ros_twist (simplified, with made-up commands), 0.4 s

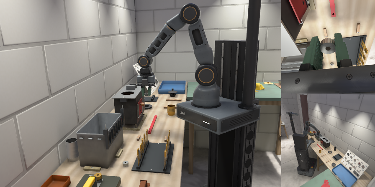R 279 -247 231, 1 0 -100, -75 66 0, 25. Base. Camera 1008 897 594, -50 -83 -26, -85 53 -4

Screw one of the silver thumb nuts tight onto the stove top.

twist: {linear: {x: -0.101, y: -0.200, z: 0.051}, angular: {x: 0.00, y: 0.00, z: 0.01}}
gripper: {position: 0.013}
cmd_vel: {linear: {x: 0.000, y: 0.000}, angular: {z: 0.000}}
